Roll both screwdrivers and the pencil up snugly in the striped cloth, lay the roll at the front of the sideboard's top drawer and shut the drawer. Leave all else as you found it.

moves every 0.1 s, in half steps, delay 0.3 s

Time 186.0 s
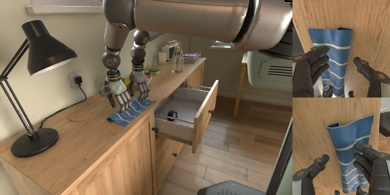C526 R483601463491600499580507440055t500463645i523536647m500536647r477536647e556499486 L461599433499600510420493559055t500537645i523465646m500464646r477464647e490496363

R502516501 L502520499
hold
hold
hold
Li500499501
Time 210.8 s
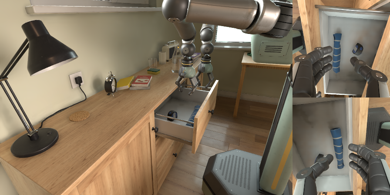C526 R593610519499600500587501451032t500474645i523523647m500524646r477523646e612501579 L551600480500600500413500549040t500530645i523472646m500472646r477472646e528494418

R573522460t500505498i500496499m500498499r500496499 L448448448e518474432
R552556470t500501500i500499500m500499500r500499500 L450450449e519480437
R531582486500500500500t500502500i500498500m500499500r500499500 L461460462e515488454
R514592495501500502500t500508497i500495498m500495499r500495499 L482482483e507492483
R506574502t500499500i500499500m500501500r500501500 L499496498
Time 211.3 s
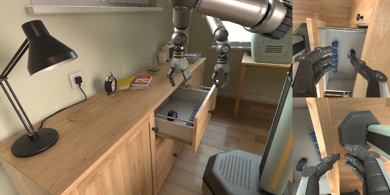C526 R616611509504600497587495451014t500483644i523515647m500514646r477515646e608505575 L537585466500600500413500549040t500530645i523472646m500472646r477472646e532486397

R504534501501500502500t500499501i500501500m500501500r500501500
R502506501m500502501r500502501
hold
hold
hold
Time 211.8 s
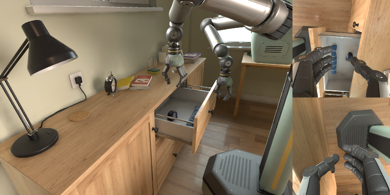C526 R620629507503600498587496451010t500486644i523512646m500513646r477514646e605522572 L531580461500600500413500549040t500530645i523472646m500472646r477472646e534484391

hold
R501498502 L501498502
hold
hold
hold
R478506513506500510500 L502498501
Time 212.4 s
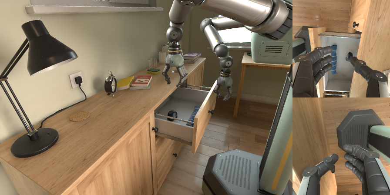C526 R620629507503600499587497451012t500484645i523514646m500514647r477514647e605522572 L531580461500600500413500549040t500530645i523472646m500472646r477472646e534484391

R453514527511500520500
R439516535514500525500
R438516537512500524500
R439514535514500525500t500497501e504518507
R442512536514500525500e509524505
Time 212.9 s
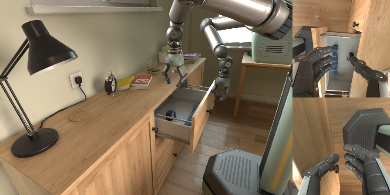C526 R613631510493600504587508451010t500486645i523514646m500514647r477514647e605522571 L532580461500600500413500549040t500530645i523472646m500472646r477472646e534484391

R443512534514500525500t500497501e504518501
R443512534514502525500t500497500
R443512534514502525500
R441512536514500525500e508522502
R441512536512500524500e521528516
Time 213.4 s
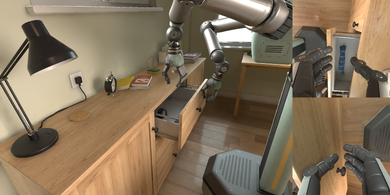C526 R596635520470594517582534454011t500485645i523514646m500514647r477514647e605526570 L531580461500600500413500549040t500530645i523472646m500472646r477472646e534484392

R443510534511500522500e527528522
R442508536511500520500e523518521
R441508534510500517500e518506519
R441510536510500517500e509494513
R441508534508500517500e492480498
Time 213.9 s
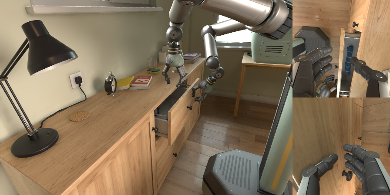C526 R580638529451582528572557460013t500483645i523514646m500514647r477514647e607533571 L531580461500600500413500549040t500530645i523472646m500472646r477472646e534484391

R448504530507500514500t500496502
R456502523505500512500t500495502
R466500518
R475498514t500495503e493482496
R478498511499498502500e499488502
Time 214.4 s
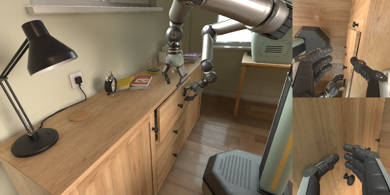C526 R565640538440572535562570465010t500486644i523514646m500514647r477514647e608532572 L531580461500600500413500549040t500530645i523472646m500472646r477472646e534484391

R483500508499498502500t500499501e501494502
R490498506t500500499
Rt500498501
Rt500496501
R497500503t500495502
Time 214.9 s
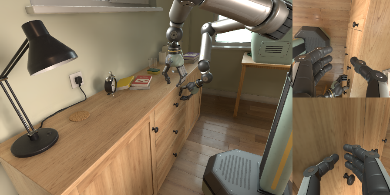C526 R559640541438570535561572466011t500486645i523514646m500514647r477514647e607529571 L531580461500600500413500549040t500530645i523472646m500472646r477472646e534484391

Rt500494502
Rt500493503
Rt500492503
R495500505
R490500508t500491503e505500505
Rt500490503
Rt500489504
R492500506t500487504
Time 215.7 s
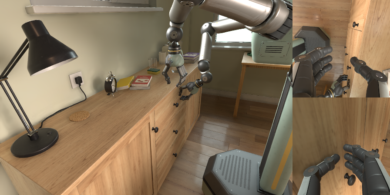C526 R558640541437570535561572466009t500488644i523514646m500514647r477514647e606529571 L531580461500600500413500549040t500530645i523472646m500472646r477472646e534484391

Rt500486505
R497498503t500485505
R529484485494502490500e540522536
R561464467487502478500t500484505
R573448462483500471500t500495501
R559436466483498471500t500505498e518492517
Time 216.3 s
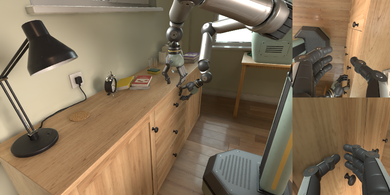C526 R558640541437570535561572466008t500488644i523514646m500514647r477514647e608529572 L531580461500600500413500549040t500530645i523472646m500472646r477472646e534484392

R537426477483500471500t500509497e495454511
R518422488484502469500e487422511
R509420496482502466500e489396511
R507416498482500466500e491384510
R508412502482500468500e506394508
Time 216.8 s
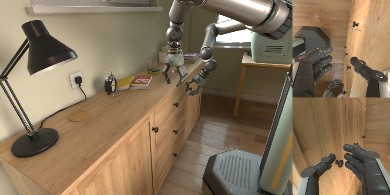C526 R572626533456587524576550457017t500479646i523514646m500514647r477514647e618530582 L532580461500600500413500549040t500530645i523472646m500472646r477472646e534484391

R507410506483500471500e520410512
R506404516484500475500e527406507
R508398525487498478500e536398506
R507396529489500480500e537406500
R507404527490500483500e537430502
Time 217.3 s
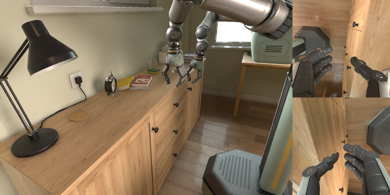C526 R574604534484598509585519451013t500484645i523514646m500514647r477514647e619503585 L531580461500600500413500549040t500530645i523472646m500472646r477472646e534484391

R504440516494500490500
R503478505
hold
R502500501
hold
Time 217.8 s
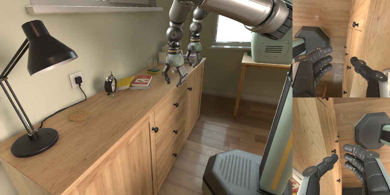C526 R576580540499600500587501451013t500484645i523514646m500514647r477514647e628482586 L532580461500600500413500549040t500530645i523472646m500472646r477472646e534484391

hold
hold
R504500499
hold
R502500501
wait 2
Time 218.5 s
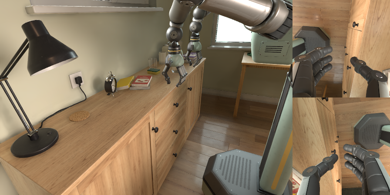C526 R576580540500600500587500451013t500484645i523514646m500514647r477514647e628482586 L531580461500600500413500549040t500530645i523472646m500472646r477472646e534484391

R516494502t500497500i500504500m500504500r500504500e510486501 L512494495t500504500i500496500m500496500r500496500
R530490504t500493500i500508500m500507500r500507500e519472499 L519488491t500507500i500493500m500493500r500492500
R534486505500500500500t500490500i500511500m500510500r500510500e524476504 L522486487t500510500i500490500m500490500r500489500
R534486505t500488500i500512500m500512500r500511500 L524486488t500512500i500488500m500488500r500488500e507486489
R534488505t500488500i500512500m500512500r500512500 L522488489e510480494
R531488506t500488500i500512500m500512500r500512500 L522488489e509482496
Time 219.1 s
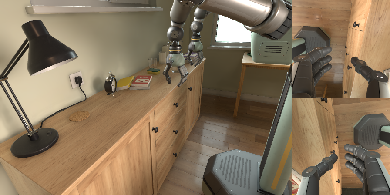C526 R579579541500600500587500451017t500482645i523517646m500517647r477517647e630479587 L533579460500600500413500549046t500532645i523469646m500469646r477469646e535484390

R531488506t500487500i500512500m500512500r500512500 L522488489e506488491
R530488504t500487500i500512500m500512500r500512500 L520488489t500502500
R520492501t500490500i500509500m500509500r500509500 L512492493
Rm500506500 L507496498
hold
